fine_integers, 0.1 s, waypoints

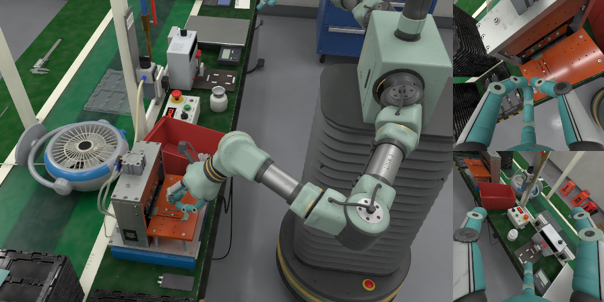R 446 -296 407, 67 57 -48, 60 -79 -9, 142, tips 0 -82 147, 71 41 147, -71 41 147. L 566 462 230, 61 -1 -79, -5 -100 -3, 5, tips 0 11 146, 9 -5 146, -9 -5 146. Camera 363 1104 1061, 9 -70 -71, -99 -14 1
44617,-29583,40674,-22998,-7113,-13098,14210,0,-8181,14668,7069,4080,14674,-7069,4079,14674,56612,46188,22987,-29639,918,-10043,483,0,1104,14618,869,-480,14612,-890,-513,14606

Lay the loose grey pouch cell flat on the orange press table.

44572,-29630,40612,-22888,-7281,-13057,14210,0,-8180,14669,7068,4079,14675,-7068,4079,14675,57897,51418,19987,-30348,-4213,-9388,753,0,1165,14669,1045,-608,14720,-1023,-621,14692
